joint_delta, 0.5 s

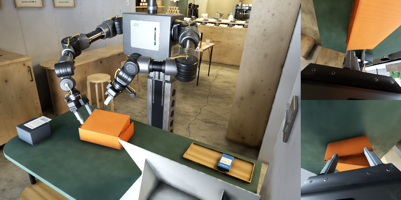R joints 74 15 -98 61 -58 15 33, 581 -68 83, -10 44 -89, -97 -24 -1, 79. L joints 71 27 -82 103 -57 -13 79, 517 27 181, 14 -56 -82, 97 24 0, 0. Torso joints 793. Base. Camera 1262 775 672, -77 -49 -42, -55 84 2

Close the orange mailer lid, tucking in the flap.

R492484487475500503492501 L453487481412554510404500 B500500500
